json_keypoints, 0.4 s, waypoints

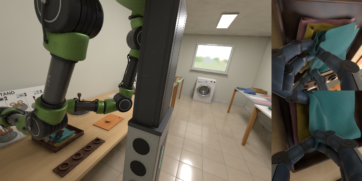R 415 61 870, 25 -41 -88, -5 -91 41, 0, tips 0 -9 145, 12 4 147, -12 3 145. L 500 61 870, -24 -41 -88, 4 -91 41, 0, tips 0 1 144, 12 -13 144, -12 -8 149. Base. Camera -226 485 1381, 37 -89 -26, -91 -41 11
{"right": {"points": [385.8, 109.5, 976.1, 415.7, 69.8, 866.4, 414.7, 51.6, 874.5], "thumb": [0.0, -8.9, 145.0], "index": [11.5, 3.6, 147.4], "middle": [-11.5, 3.4, 145.4]}, "left": {"points": [528.7, 110.5, 975.2, 500.1, 52.0, 873.8, 499.4, 70.2, 865.5], "thumb": [0.0, 1.1, 143.6], "index": [11.5, -12.6, 143.7], "middle": [-11.5, -8.3, 149.4]}, "base": [0.0, 0.0, 0.000]}

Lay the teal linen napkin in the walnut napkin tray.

{"right": {"points": [384.1, 112.4, 982.4, 414.7, 84.6, 867.6, 412.4, 44.1, 885.3], "thumb": [0.0, -20.7, 145.6], "index": [11.5, 20.1, 146.9], "middle": [-11.5, 20.0, 147.0]}, "left": {"points": [529.0, 118.3, 981.7, 500.9, 50.1, 884.5, 499.2, 90.0, 866.8], "thumb": [0.0, 21.5, 145.3], "index": [11.5, -18.1, 146.7], "middle": [-11.5, -19.1, 146.1]}, "base": [0.0, 0.4, 0.000]}
